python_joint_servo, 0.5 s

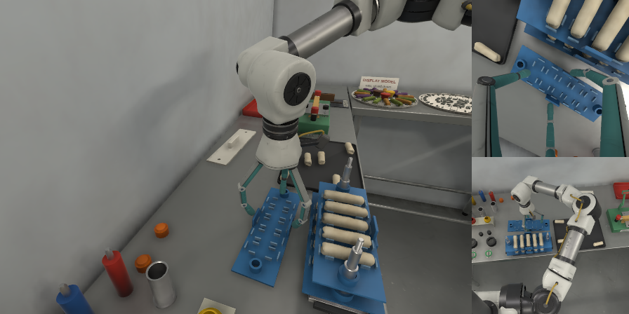R joints 118 31 -124 90 -76 75 142, 572 -140 36, 0 -14 -99, 0 99 -14, 97, tips 0 -55 199, 48 27 199, -48 27 199. Torso joints 260. Base. Camera 488 263 414, 35 -78 -52, -92 -40 -2
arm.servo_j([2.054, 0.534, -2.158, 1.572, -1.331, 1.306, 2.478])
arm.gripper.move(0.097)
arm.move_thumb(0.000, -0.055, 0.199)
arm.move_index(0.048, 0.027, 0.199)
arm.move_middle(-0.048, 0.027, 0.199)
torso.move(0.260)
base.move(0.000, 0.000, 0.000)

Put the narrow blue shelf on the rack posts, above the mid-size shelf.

arm.servo_j([2.041, 0.532, -2.161, 1.571, -1.342, 1.292, 2.483])
arm.gripper.move(0.080)
arm.move_thumb(0.000, -0.041, 0.199)
arm.move_index(0.042, 0.024, 0.199)
arm.move_middle(-0.042, 0.024, 0.199)
